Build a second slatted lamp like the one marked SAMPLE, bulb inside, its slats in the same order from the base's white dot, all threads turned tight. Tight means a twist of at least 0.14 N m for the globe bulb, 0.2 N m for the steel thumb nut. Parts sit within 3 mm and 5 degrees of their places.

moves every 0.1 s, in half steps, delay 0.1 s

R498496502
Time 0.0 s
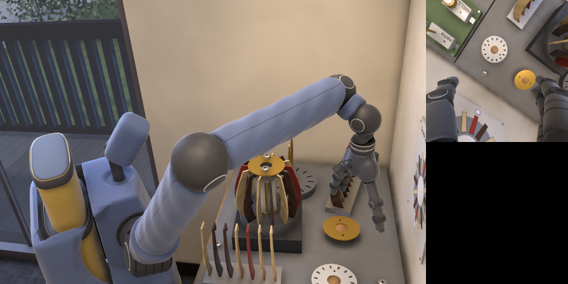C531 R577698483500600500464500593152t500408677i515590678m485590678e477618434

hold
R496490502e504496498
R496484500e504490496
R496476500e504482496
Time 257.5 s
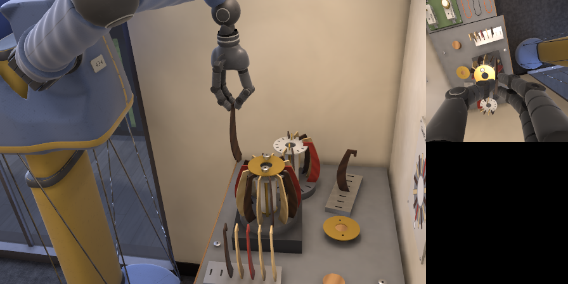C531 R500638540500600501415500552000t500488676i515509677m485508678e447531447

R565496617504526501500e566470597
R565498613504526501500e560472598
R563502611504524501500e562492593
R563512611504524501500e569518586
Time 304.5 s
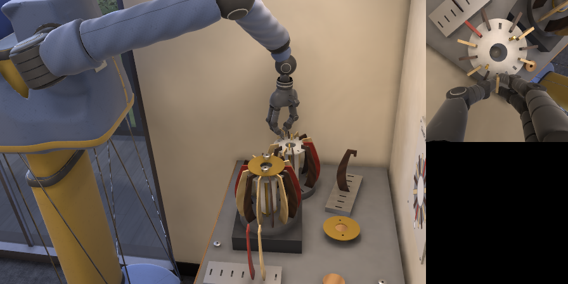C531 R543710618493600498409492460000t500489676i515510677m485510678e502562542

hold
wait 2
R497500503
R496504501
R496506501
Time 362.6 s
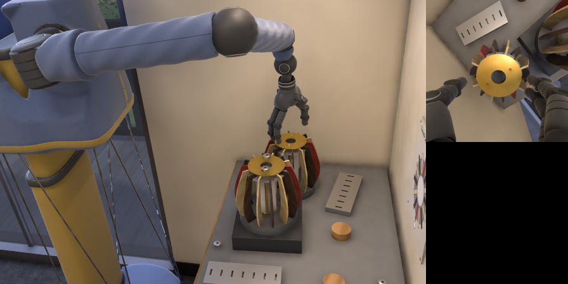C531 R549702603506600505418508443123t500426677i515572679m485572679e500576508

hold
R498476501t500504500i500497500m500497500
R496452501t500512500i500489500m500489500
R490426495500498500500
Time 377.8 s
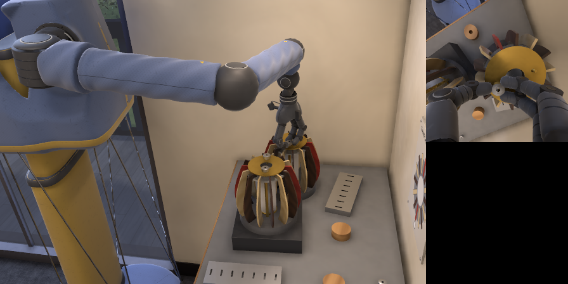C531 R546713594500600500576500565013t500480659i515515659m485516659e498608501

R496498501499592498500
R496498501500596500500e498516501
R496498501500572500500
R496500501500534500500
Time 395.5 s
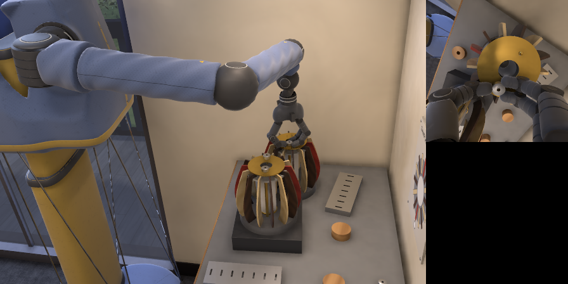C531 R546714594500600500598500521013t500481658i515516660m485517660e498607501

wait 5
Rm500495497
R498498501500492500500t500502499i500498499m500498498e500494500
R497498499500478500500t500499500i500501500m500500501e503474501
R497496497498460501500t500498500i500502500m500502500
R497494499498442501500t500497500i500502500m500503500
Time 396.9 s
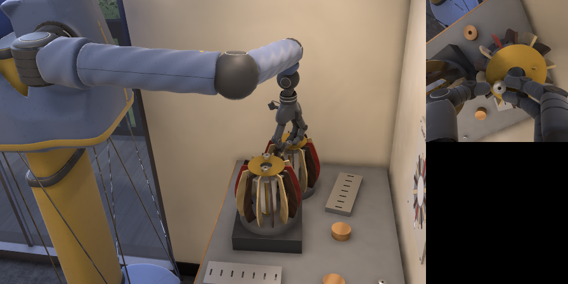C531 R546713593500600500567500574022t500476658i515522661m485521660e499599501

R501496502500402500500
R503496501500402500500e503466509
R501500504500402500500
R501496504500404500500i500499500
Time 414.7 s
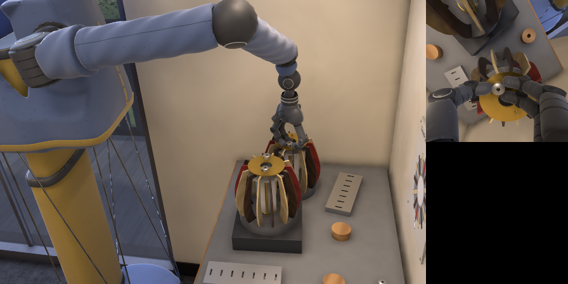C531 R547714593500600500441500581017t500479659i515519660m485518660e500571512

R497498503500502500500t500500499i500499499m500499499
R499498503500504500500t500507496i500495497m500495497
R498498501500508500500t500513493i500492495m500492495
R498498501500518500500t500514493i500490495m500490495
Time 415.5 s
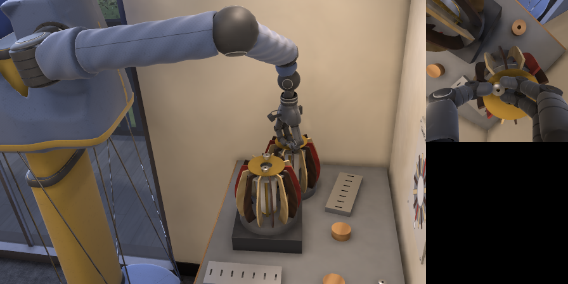C531 R547714593500600500474500596011t500481657i515514658m485516660e500575509

R499498503498600501500
R501498502498602501500e500540489
R501498502500600500500i500495497m500485493
R501498502500600500500
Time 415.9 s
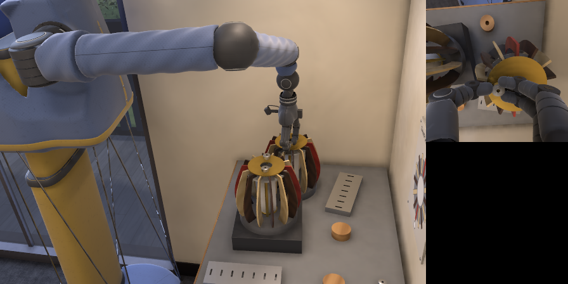C531 R546714593500600500545500589010t500482658i515510658m485518660e500584506

R501498502500602500500i500498499m500484492
R502498499498604501500e501536497
R502500499499604503500
R502500499500596500500t500512493i500501501m500483491e499530496
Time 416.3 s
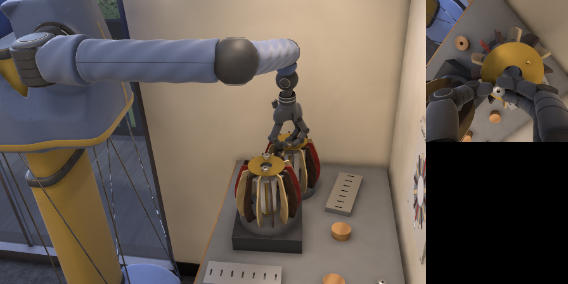C531 R546714594500600500594500535008t500482658i515507656m485519661e500592503

R501500496500564500500
R500500494500528500500i500505502m500481490
hold
hold
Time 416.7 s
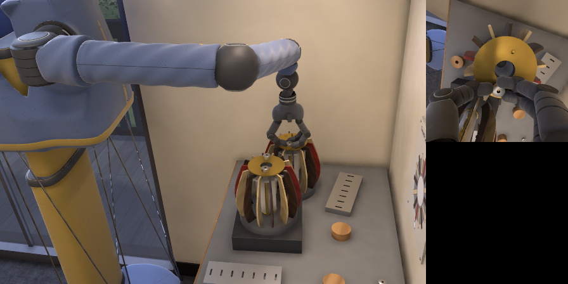C531 R546714595501600500600499498009t500482658i515508657m485519661e499596503

R499498503500500500500
Rt500512493i500500501
hold
R498498501
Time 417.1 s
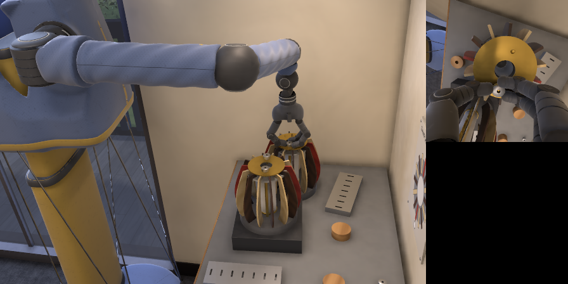C531 R546714595501600500600499498009t500482658i515510657m485519660e500596503

R499498503
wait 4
Rt500506496m500490495
Rt500501500m500499500
Rt500499500i500502500m500501500
Rt500497500i500503500m500502500
Rt500496499i500505500m500503499
Rt500492500i500514501m500507500
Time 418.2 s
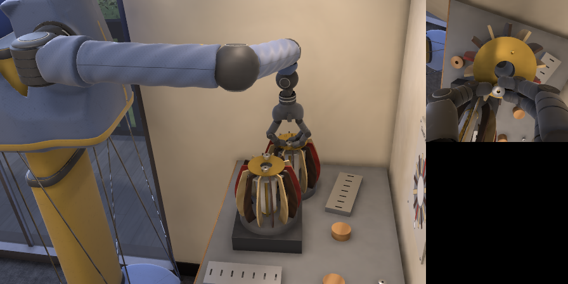C531 R546714595501600500600499498014t500480658i515511657m485522661e500596503

Ri500516502m500508499
Rt500496501i500514502m500507500
Ri500505502m500505500
Rm500499500
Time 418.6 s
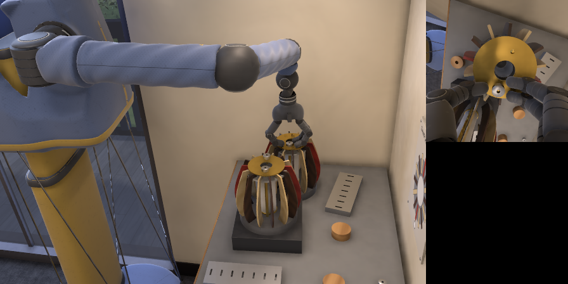C531 R546714595501600500600499498033t500473658i515526659m485529660e500596503

R498496501m500497500
R499496496i500499500m500496500e503488503
R499488496m500497500e503466503
R498472501e501458504
R497464503501500502500e500468500
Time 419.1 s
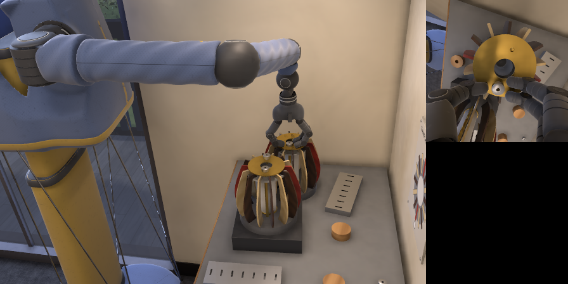C531 R546713594501600500600499498031t500473659i515526660m485526660e500592503

R497464503e500468500
R498474501e500470506
Re502488506
hold
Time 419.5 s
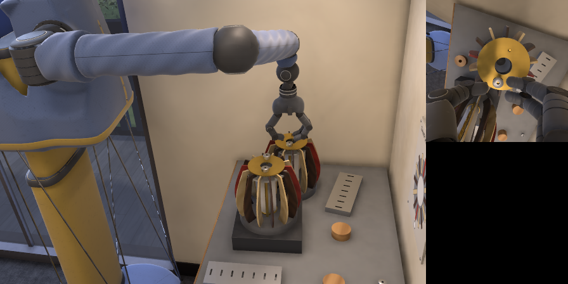C531 R546706594500600500600500498031t500473659i515526660m485526660e500584503

hold
hold
R497472503t500499500i500501500m500501500
R498444501e497446503
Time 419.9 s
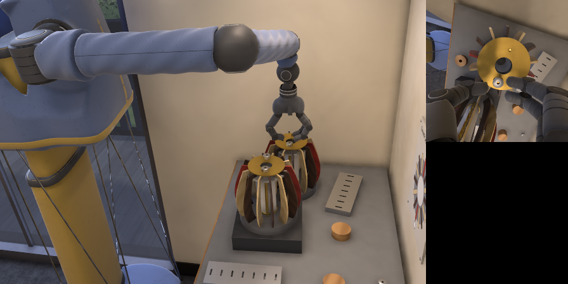C531 R546707594500600500600500498030t500473659i515526660m485526660e500584503

R502420489500494500500e492412501
R510408473500486500500e485420482
R523436439500472500500e480450461
R539480401500458500500e477474447
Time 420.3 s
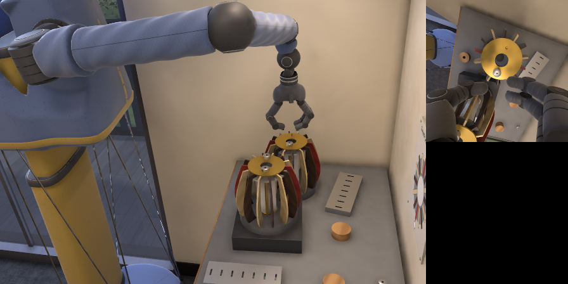C531 R547692591500600500600500503032t500472659i515527660m485526660e497569501

R548512379498452501500e478492444
R550526378500450500500e479498448
R546532384500450500500e483512453
R547532386500450500500e483522453
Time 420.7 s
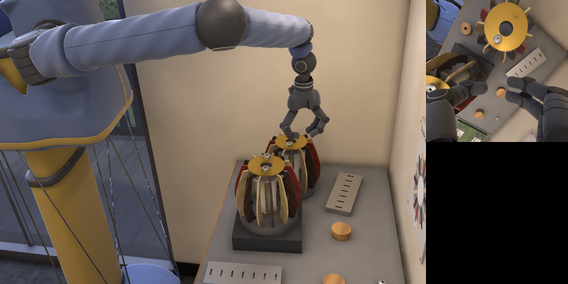C531 R557692567500600500593500536032t500472659i515527660m485527660e492565489

R544532385497450499500
R545534382497450499500
R546532384499450498500
R546532384499450498500e494512483
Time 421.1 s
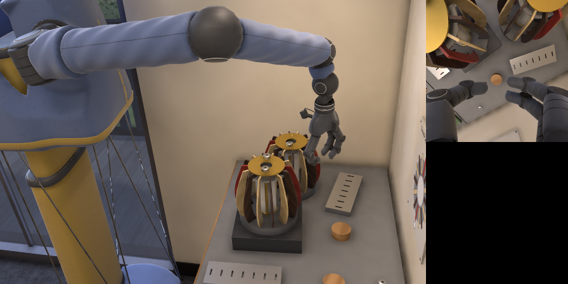C531 R567700541499600500573501568032t500472659i515527660m485527660e489568480

R545532382499450498500e497524486
R547530386499450498500e498546484
R546534384499450498500e498556484
R545534382499450498500e500562489
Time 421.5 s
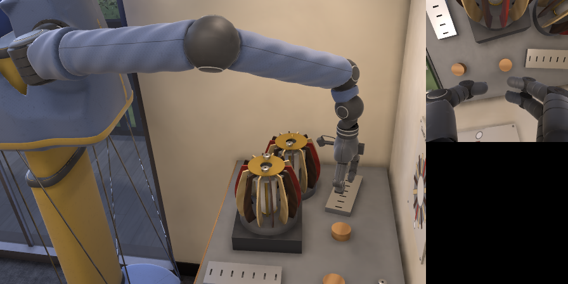C531 R578708516499600500543500590032t500472659i515527660m485527660e487572476

R545534382497450499500e508568499
R544538385497452499500e517570517
R542552396499456496500e521582529
R535576407499458496500e527600546
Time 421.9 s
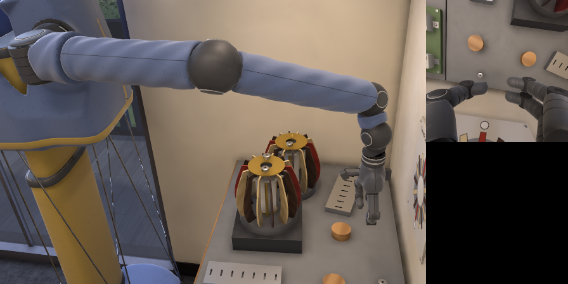C531 R588716489499600501508499600032t500472659i515527660m485527660e488584475

R526596429497470497500e529606564
R518616460497482497500e527622577
R509618484497490497500e520640588
R499614498e514646599
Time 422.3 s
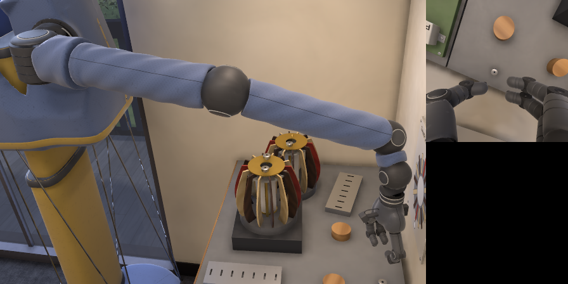C531 R595737473499600501484499599032t500472659i515527660m485527660e493605486

R494594506e505622592
R494562508e501590574
R496528508e499558551
Re499532528
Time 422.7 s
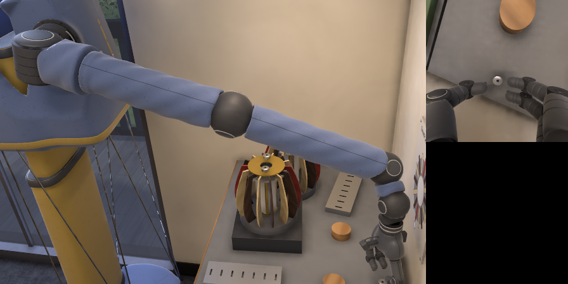C531 R596757472500600500482499598032t500472659i515527660m485527660e494627501

hold
hold
hold
hold
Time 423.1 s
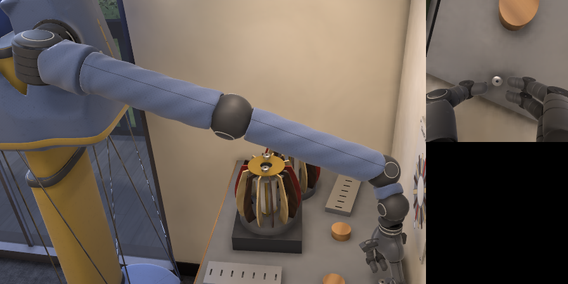C531 R596758472500600500482500598032t500472659i515527660m485527660e494629503

R490512501
R492526501e494554536
R491532505e490550527
R492522507
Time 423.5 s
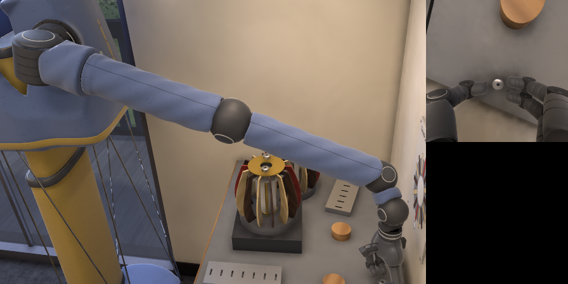C531 R596763472500600500483500598032t500472659i515527660m485527660e493634506

R489510504
hold
hold
hold
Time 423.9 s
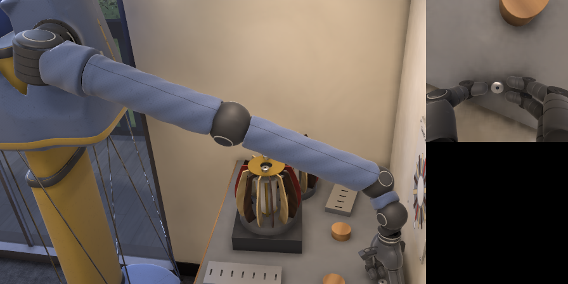C531 R596766472500600500483500598032t500472659i515527660m485527660e493637508

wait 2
Rt500509500i500491500m500492500
Rt500512500i500488500m500488500
Rt500511500i500488500m500488500
Rt500502498i500498498m500498498
Rt500507494i500494495m500494495
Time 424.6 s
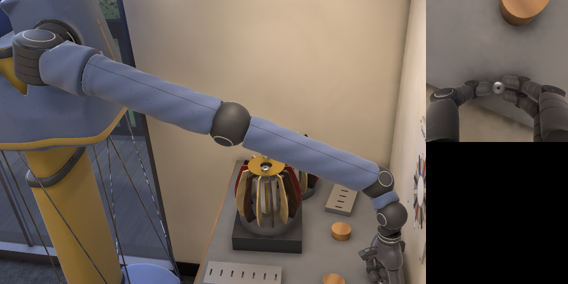C531 R596766472500600500483500598014t500481659i515518661m485518661e493637508

Rt500514490i500489492m500489492
Rt500515491i500487493m500488494
Rt500516491i500485492m500486493
R491486503m500485493
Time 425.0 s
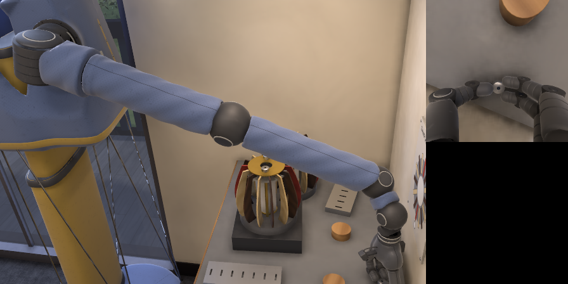C531 R596766472500600500483500598014t500482657i515518659m485518659e493637508

R491476503i500484492
R491470503
R488470502
R489474504
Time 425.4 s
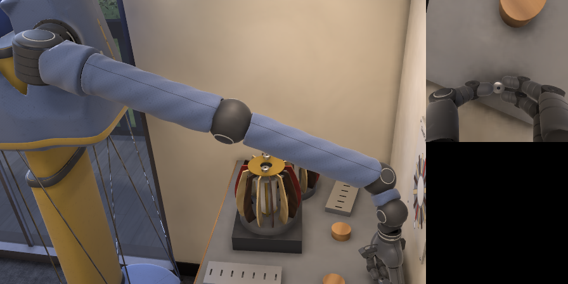C531 R596763472500600500483500598013t500482657i515518660m485518660e493633505

Rt500515492i500485492m500486493
hold
Rt500514492i500486492m500487493
hold
